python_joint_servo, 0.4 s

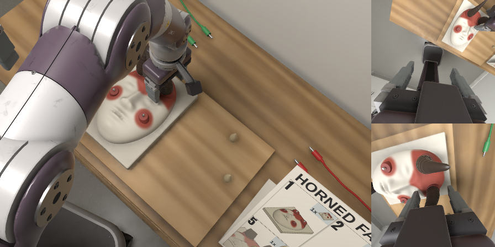R joints 0 60 16 73 1 32 -72, 531 -187 102, -1 1 -100, 95 -32 -1, 72. L joints -28 0 25 107 0 48 28, 348 39 364, 0 0 -100, 0 -100 0, 94. Torso joints 891. Base. Camera 194 -343 857, 34 10 -94, 42 -91 6
right.servo_j([-0.002, 1.045, 0.279, 1.267, 0.010, 0.554, -1.254])
right.gripper.move(0.072)
left.servo_j([-0.482, 0.000, 0.434, 1.865, -0.001, 0.843, 0.482])
left.gripper.move(0.094)
torso.move(0.891)
base.move(0.000, 0.000, 0.000)

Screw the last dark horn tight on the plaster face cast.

right.servo_j([-0.003, 1.039, 0.289, 1.267, 0.011, 0.546, -0.392])
